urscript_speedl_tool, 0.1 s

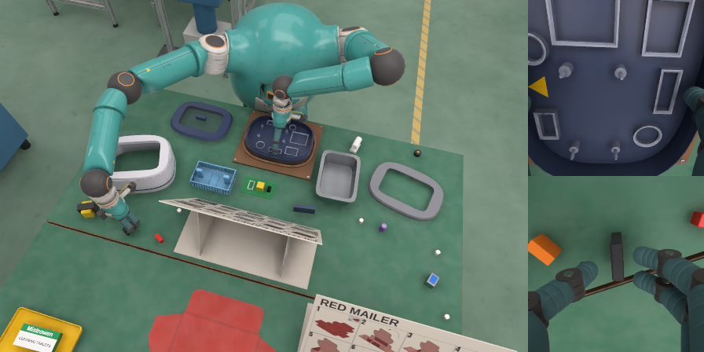R -416 1038 464, 0 100 0, 82 0 -57, 29, tips 0 -24 145, 12 22 146, -12 22 146. L 60 1048 795, -1 100 -4, -27 -4 -96, 126, tips 0 68 147, 12 -80 144, -12 -80 144. Base. Camera 1100, 0 86 52, 100 0 0

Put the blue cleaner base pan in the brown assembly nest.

speedl(in_tool([0.000, 0.000, 0.000, 0.00, 0.00, 0.00]), a=5) # right
rq_move(196) # right
set_thumb([0.000, 0.000, 0.000]) # right
set_index([0.000, 0.000, 0.000]) # right
set_middle([0.000, 0.000, 0.000]) # right
speedl(in_tool([0.006, -0.002, 0.030, 0.00, 0.00, 0.00]), a=5) # left
rq_move(1) # left
set_thumb([0.000, 0.000, 0.000]) # left
set_index([0.000, 0.000, 0.000]) # left
set_middle([0.000, 0.000, 0.000]) # left
set_base([0.000, 0.000, 0.00])
